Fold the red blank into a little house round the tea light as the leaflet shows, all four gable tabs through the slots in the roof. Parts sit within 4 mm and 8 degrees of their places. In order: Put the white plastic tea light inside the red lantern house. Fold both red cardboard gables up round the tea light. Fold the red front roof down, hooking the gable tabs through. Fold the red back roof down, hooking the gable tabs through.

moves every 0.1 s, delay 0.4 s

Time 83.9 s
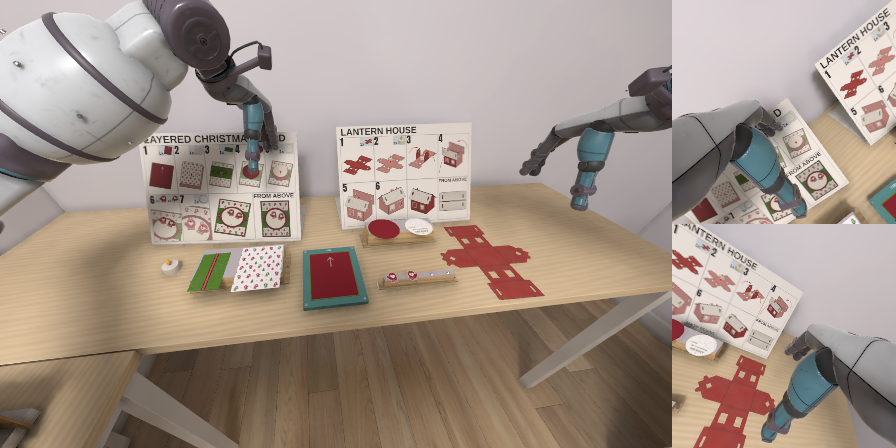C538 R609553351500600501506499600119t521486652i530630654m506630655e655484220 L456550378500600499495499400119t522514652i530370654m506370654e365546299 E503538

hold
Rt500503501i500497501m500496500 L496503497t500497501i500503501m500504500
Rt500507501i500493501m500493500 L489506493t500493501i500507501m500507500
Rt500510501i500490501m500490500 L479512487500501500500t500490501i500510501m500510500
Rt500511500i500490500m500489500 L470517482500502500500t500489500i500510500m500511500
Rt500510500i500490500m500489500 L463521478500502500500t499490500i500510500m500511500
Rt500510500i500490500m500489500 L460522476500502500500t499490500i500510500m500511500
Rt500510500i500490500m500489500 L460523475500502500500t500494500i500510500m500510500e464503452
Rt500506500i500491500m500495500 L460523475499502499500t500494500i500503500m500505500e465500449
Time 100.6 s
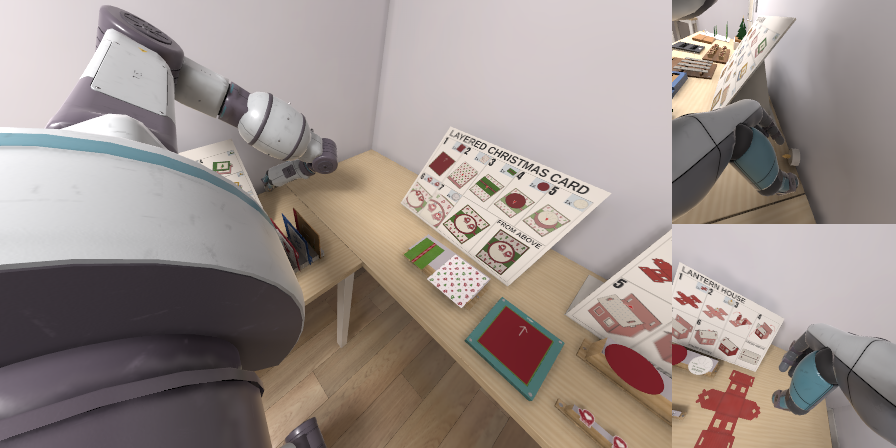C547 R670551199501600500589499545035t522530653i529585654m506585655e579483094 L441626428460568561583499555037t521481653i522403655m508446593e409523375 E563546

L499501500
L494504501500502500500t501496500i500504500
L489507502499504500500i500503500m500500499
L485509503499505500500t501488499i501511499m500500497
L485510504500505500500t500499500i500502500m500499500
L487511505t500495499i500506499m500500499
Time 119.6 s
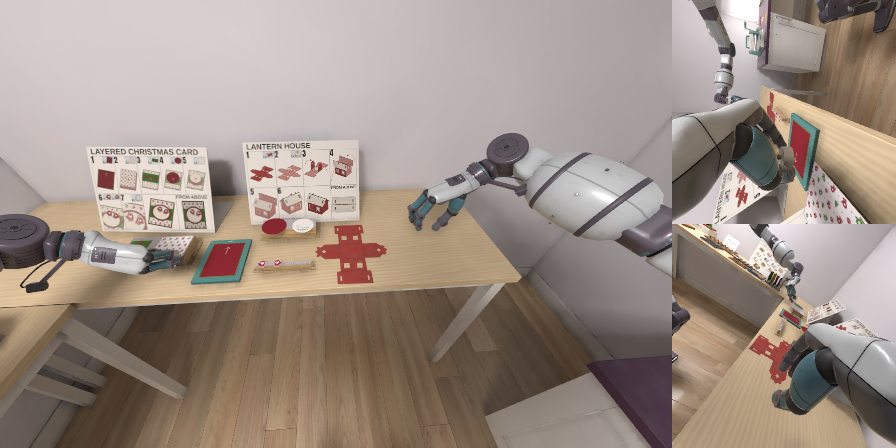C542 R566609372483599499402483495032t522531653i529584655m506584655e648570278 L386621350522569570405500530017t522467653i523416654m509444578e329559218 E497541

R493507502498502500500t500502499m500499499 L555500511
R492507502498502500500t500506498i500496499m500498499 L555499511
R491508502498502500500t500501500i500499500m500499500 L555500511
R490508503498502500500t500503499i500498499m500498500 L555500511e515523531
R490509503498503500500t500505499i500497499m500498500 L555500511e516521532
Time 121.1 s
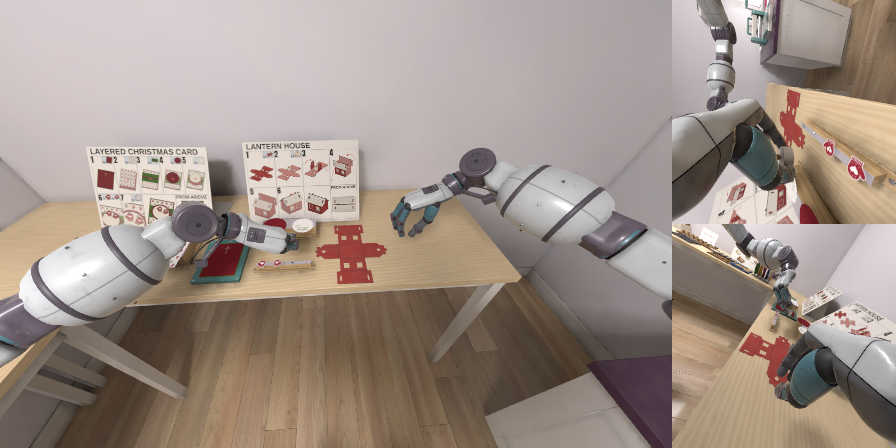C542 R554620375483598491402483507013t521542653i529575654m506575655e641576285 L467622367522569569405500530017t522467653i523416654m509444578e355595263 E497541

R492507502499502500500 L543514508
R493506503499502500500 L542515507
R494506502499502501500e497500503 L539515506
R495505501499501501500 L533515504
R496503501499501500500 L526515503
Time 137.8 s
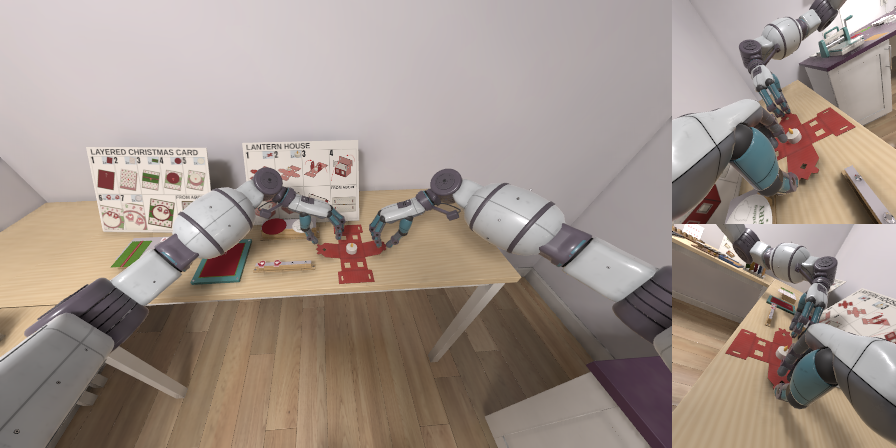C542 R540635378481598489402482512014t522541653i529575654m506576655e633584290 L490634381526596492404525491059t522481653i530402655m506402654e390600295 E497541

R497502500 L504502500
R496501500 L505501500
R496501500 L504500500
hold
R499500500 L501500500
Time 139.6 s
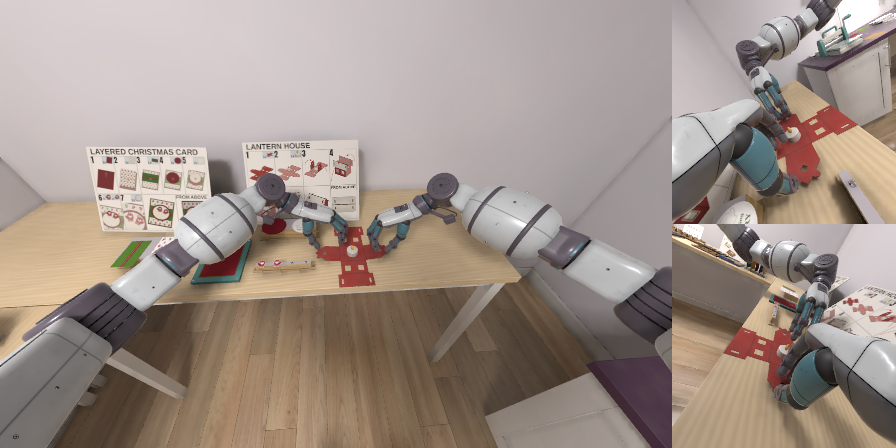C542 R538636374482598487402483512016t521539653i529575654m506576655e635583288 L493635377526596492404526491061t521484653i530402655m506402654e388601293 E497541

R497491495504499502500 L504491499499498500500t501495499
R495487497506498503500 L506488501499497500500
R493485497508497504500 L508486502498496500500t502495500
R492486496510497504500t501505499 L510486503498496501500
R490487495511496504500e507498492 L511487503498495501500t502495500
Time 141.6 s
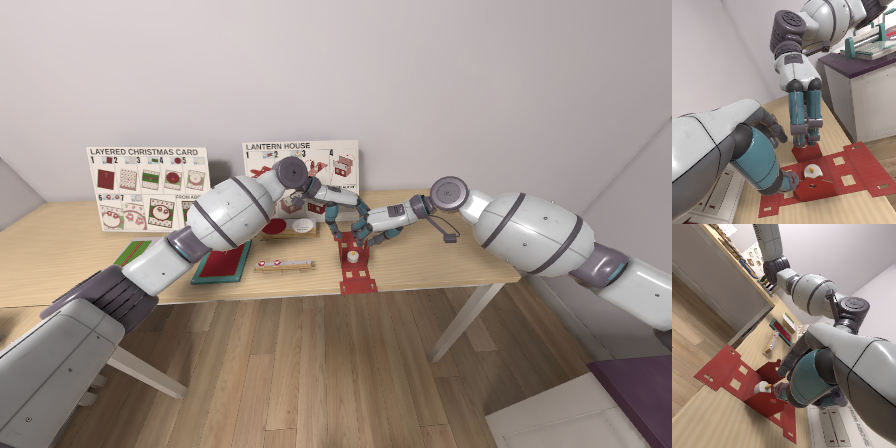C542 R521620365467591524406469488013t522542653i529575654m506576655e641585280 L510620376525596489406521473057t522480653i530402655m506402654e395596300 E497541

hold
hold
hold
L501501500499501502500e501493505
Rt500500501 L502502499499503505500
L503504499499505508500
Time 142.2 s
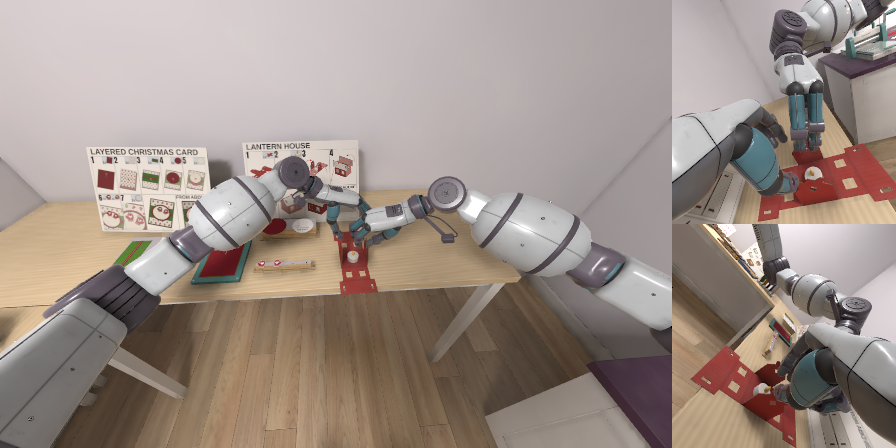C542 R521620365467591524406469488015t522540653i529575654m506576655e641585280 L511620376525596489406521473059t522481653i530402655m506402654e395596301 E497541

L504505498499506510500
L504505499499506511500
L504505498499506510500
L503505498499506509500t500501500
Rt499499500 L502504499500505507500
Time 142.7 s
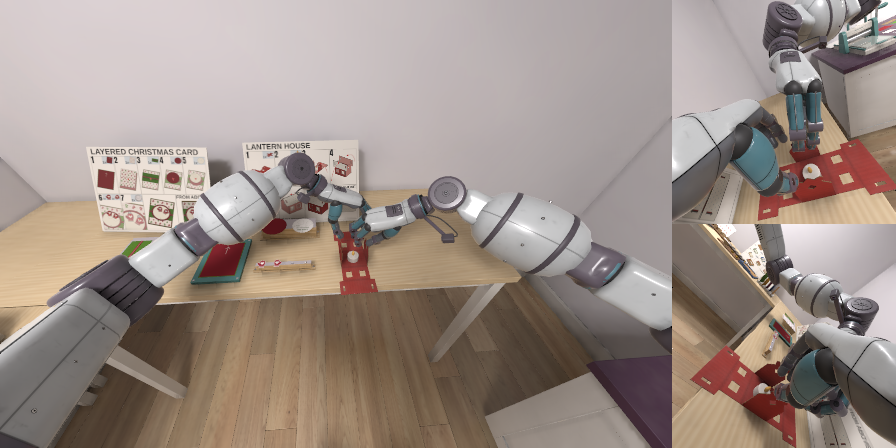C542 R521620365467591524406469488014t522541653i529575654m506576655e641585280 L512621375515598486403511478058t521481653i530402655m506402654e398591305 E497541

L502504499500503505500
Lt500501501
R500501501t500498500 L500502500500501501500
L500503500
hold
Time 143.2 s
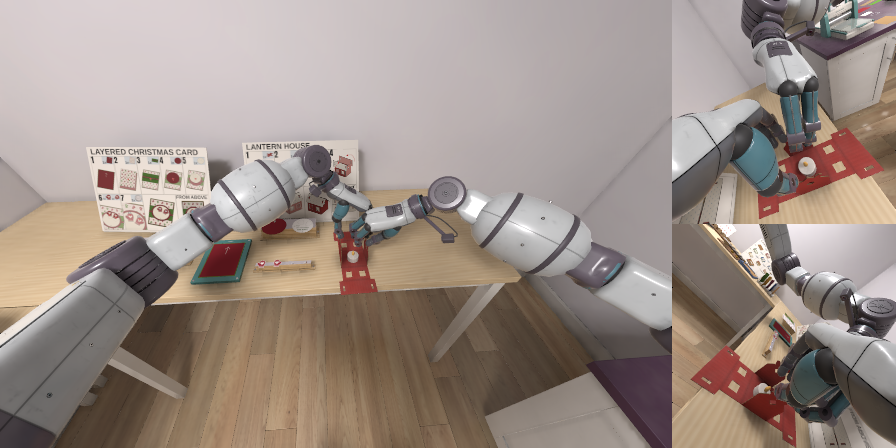C542 R521620365467591524406469488014t521541653i529575654m506576655e641585280 L512622375499599485401497487059t521482653i530402655m506402654e404586310 E497541

hold
hold
L500502500500500499500t501499500i501500500
Lt501499499
Lt501498499
hold
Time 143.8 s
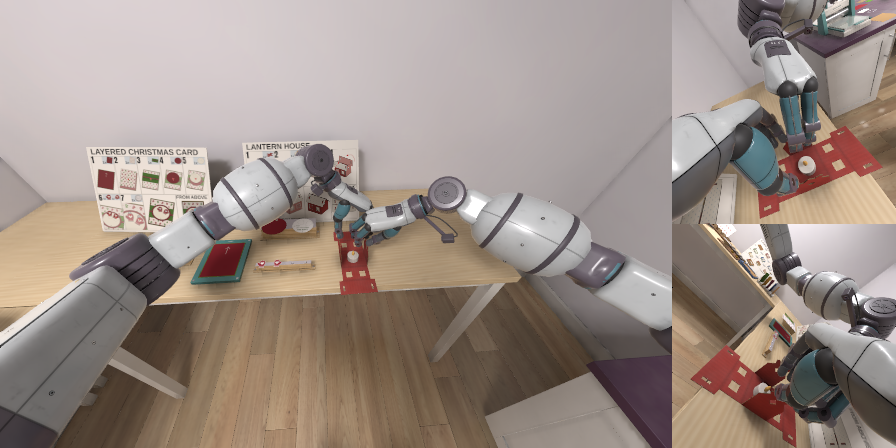C542 R521620365467591524406469488014t521541653i529575654m506576655e641585280 L512622375498599485401496488060t521483654i529402655m506402654e405586311 E497541

hold
R500500499501500500500t500497501m500501500
R501496494502500499500t500493501i500504501m500504500
R501492487504501498500t500492501i500505501m500505500
R501493473508502495500t500496500 L500502499
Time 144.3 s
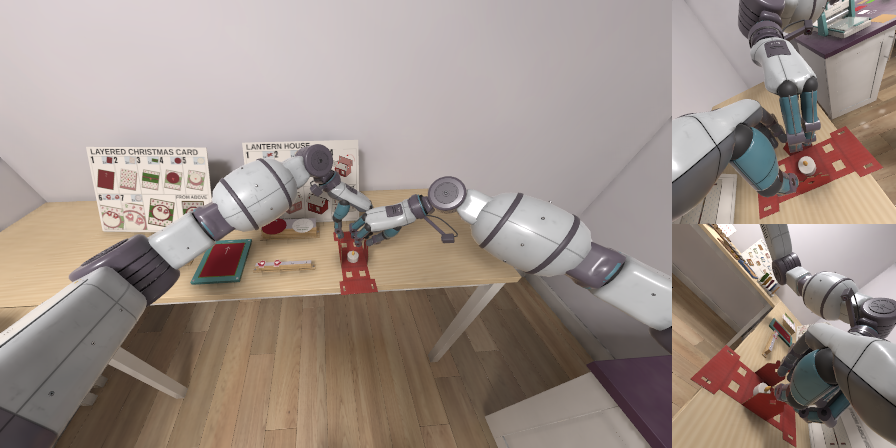C542 R521620365467591524406469488014t521541653i529575654m506576655e641585280 L512622375499599485401497488059t521481653i530402655m506402654e404586310 E497541

R501501460512503493500t500500499i500502500e524482476
R499514452513502493500t500502499 Li499500500
R497524450513502494500 Lt500500501
R496531449512502494500
R496533450511502494500
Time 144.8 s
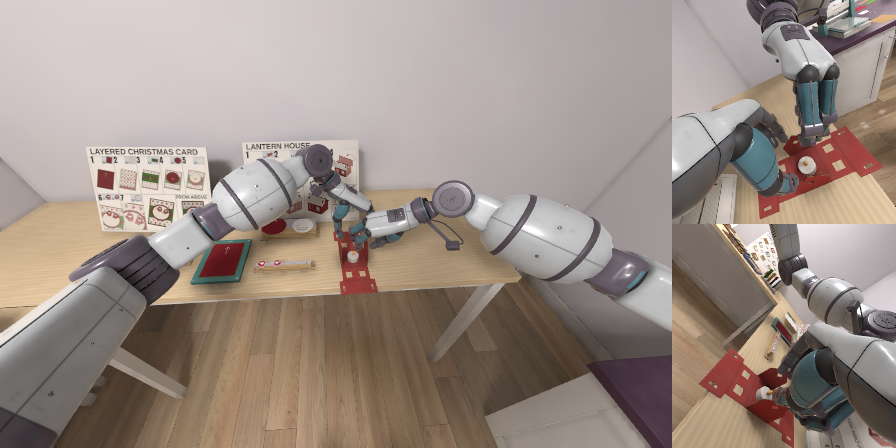C542 R521618356474590535403477488026t521534654i529580655m506581655e648580273 L512622374499599485401497488059t521481653i530403655m506402654e404586310 E497541

R495535456511502494500
R495537464512502494500 Lt501500500
R494538481511502494500 Li500499500
R494536498510502495500
R496530510507502496500
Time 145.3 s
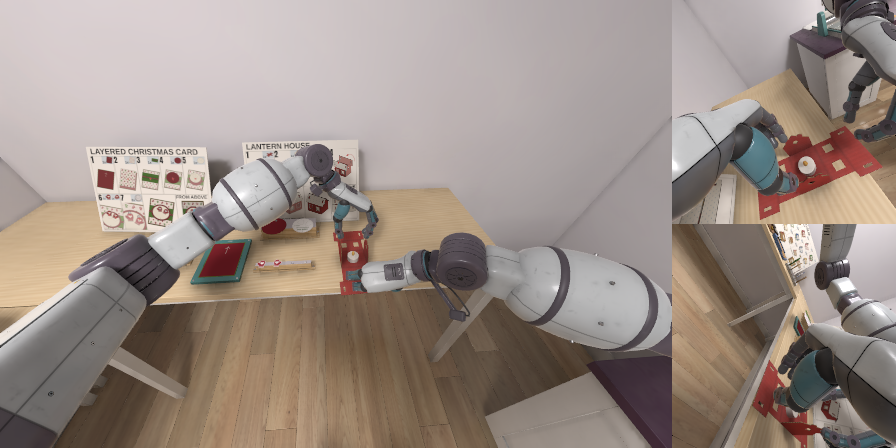C542 R520633332486583554401490488025t521535653i529580655m506581655e655582259 L512622374499599485401497488059t521482654i529403655m506402654e404586310 E497541

R498521513504501497500 Li501500500
R499511510 Lt500500499
hold
hold
hold
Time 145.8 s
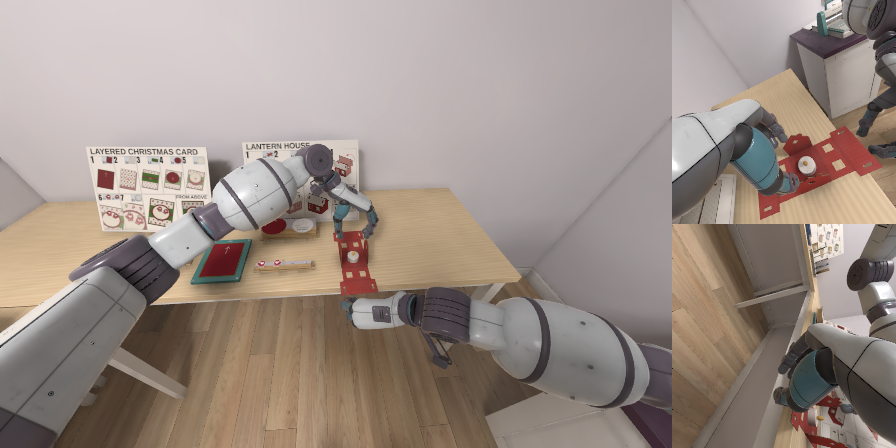C542 R518648330494575566400500491025t521535653i529581655m506581655e650595255 L512622374498599485401497488060t522482654i530402654m506402654e404586310 E497541

R502491502501500500500
R503482504501499500500 L500502500500500499500
R502476506 Li500500501
R500474508 Lt500499501
R499474511
R499475514500499499500m499499499 Li499500500
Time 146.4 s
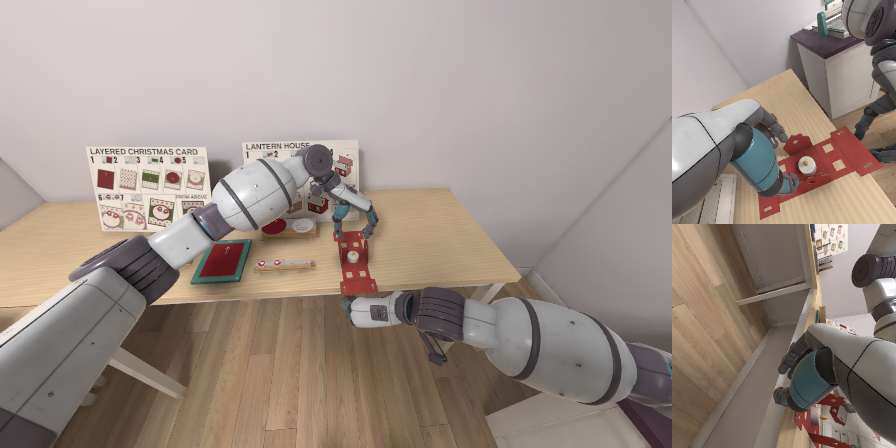C542 R518647331494574567400500491025t521535653i529581655m506581655e651594255 L512622374499599485401497488060t522482653i530402654m506402654e404586310 E497541

R499477517501496497500 Lt500499500
R499479520501494494500
R498481522501492492500
R498483522501491491500
R498484524501491491500m501500501e491484527 L500503501500499500500i500501499
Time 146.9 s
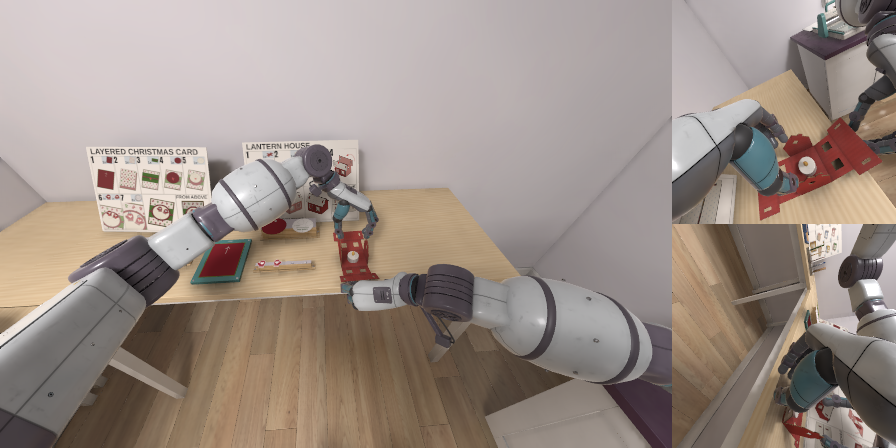C542 R518634336493574567401501488024t521535653i529581655m506580654e651588262 L512622374500599485401498488059t521482654i530402655m506402654e404586310 E497541

R497486524501491491500e489485527
R497489524501492493500
R498494521500494494500 L500502500i501499500
R498496517500497496500m500501500 Lt500501500
R498497514500498498500
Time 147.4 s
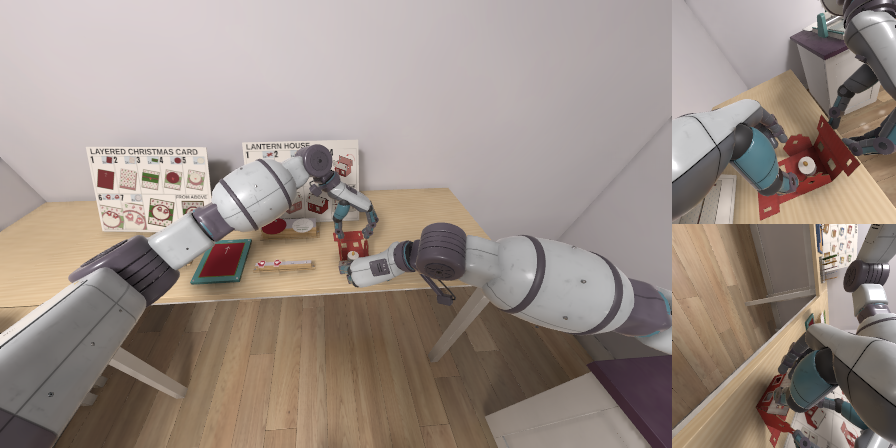C542 R517625348494573568405516474024t521535653i529581655m506580654e646581276 L513623375499599485401497488058t521481653i529403654m506402654e404586310 E497541

R499499511500499499500
R500499510 Li500499501
Lt501500500
hold
hold
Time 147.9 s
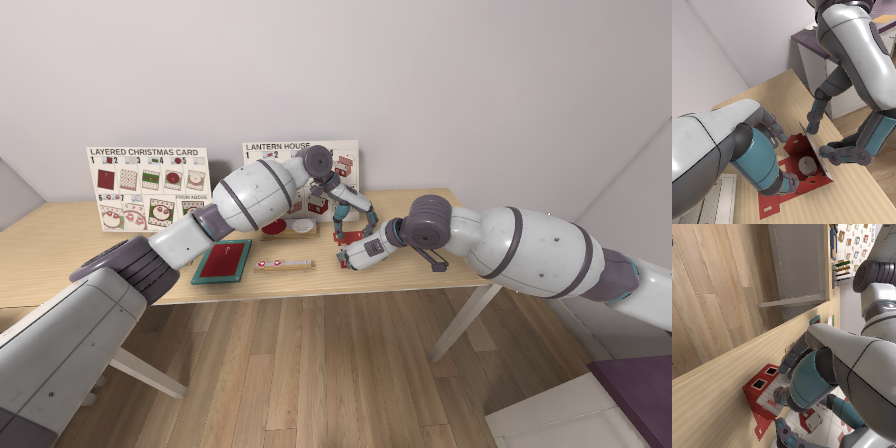C542 R516622357494573568409523466024t522536653i529581655m506581655e642579282 L513623375499599485401497487059t521482653i530403654m506402654e404587310 E497541

R500501502m499499500
R499501504 Li500501500
R499502505
R499502504
R500503503
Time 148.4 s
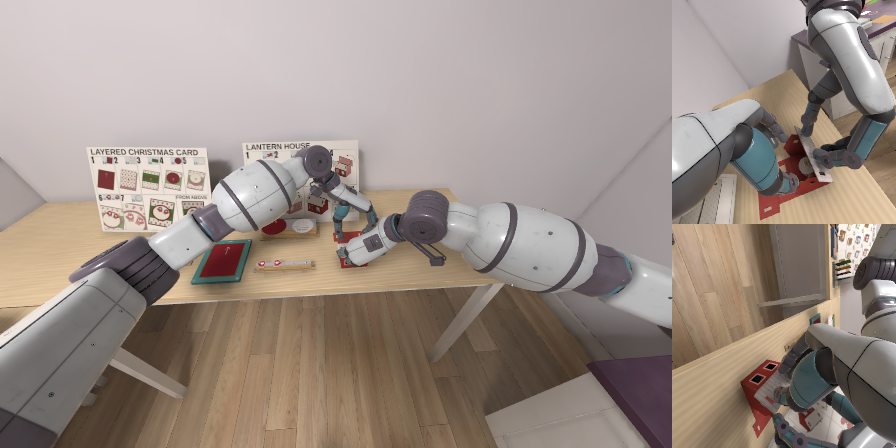C542 R516622359494573568409524466024t522536653i529581655m506581655e641579283 L513623375500599485401498487060t521482653i530402655m506402654e404587310 E497541

R500503503
R500504503m501501500
R500504503 Li501500500
R500505503
R500505502
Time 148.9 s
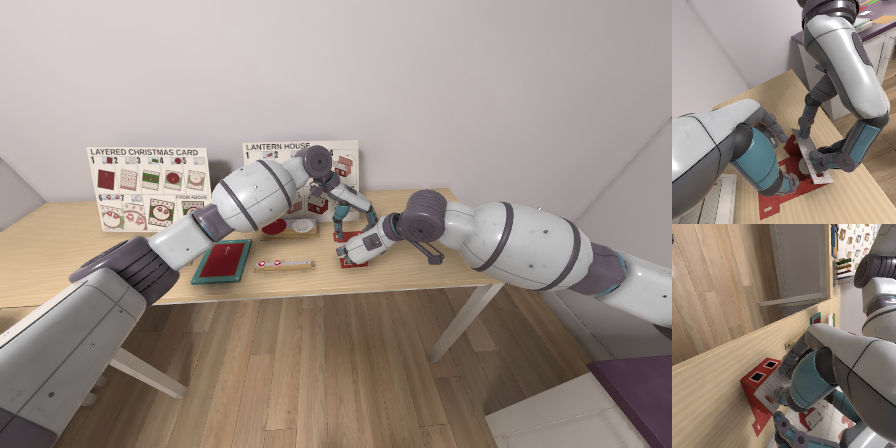C542 R516623360494573568409524466024t521536653i529581655m505580654e641580284 L513623375500599485401498487059t521482653i530402655m506402654e404587310 E497541

R500504502
R500504502
Rt501500500 Lt502500500
Ri501500499m499500500
Rt502500500
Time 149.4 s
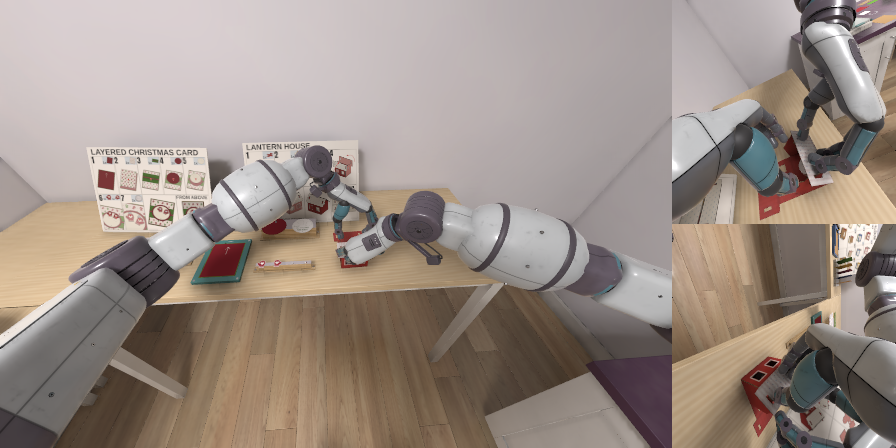C542 R516624361494573568409524467024t520536653i529580655m506580654e640580284 L513623375500599485401498487059t521482653i530402655m506402654e404587310 E497541

R500501501t502500501
R501499500i500501500
R501499500t501500500 L500501500500500502500i500501500
R500499500i500500501 L501499500499500504500t501499500i499500500
L501498500499500504500
L501496500500500503500t499500500
L500494500
L500492500
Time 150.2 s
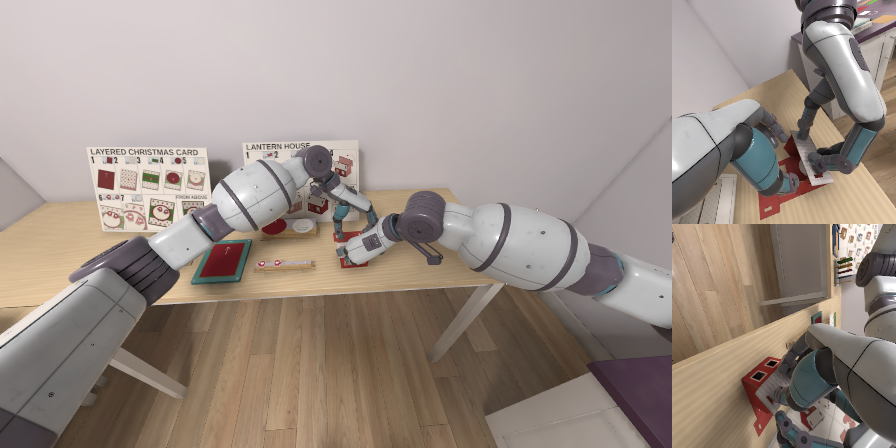C542 R516624361494573568409524467024t522536653i530581654m505580654e640580284 L513623375498599485401496488059t522482653i530402655m506402654e405586311 E497541

L500494500
hold
hold
hold
L499497507499495501500t500497500i500504500m500503500
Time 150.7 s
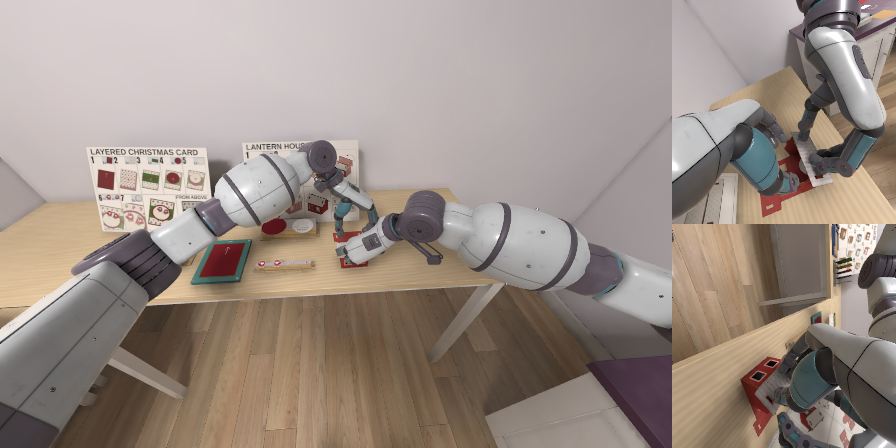C542 R516624361494573568409524467024t522535653i530580655m505580654e640580284 L513620375495599484401493488059t522482653i529402655m506402654e406584312 E497541

L498494513499490502500t500493500i500507500m500507500
L498493517499485502500t500490500i500510500m500510500
L499497516499483502500t499489500i500511500m500511500
R500502498 L498499515499482502500t499490500i500511500m500511500
R500503497 L498501514499481502500t500490500i500511500m500511500e496494501
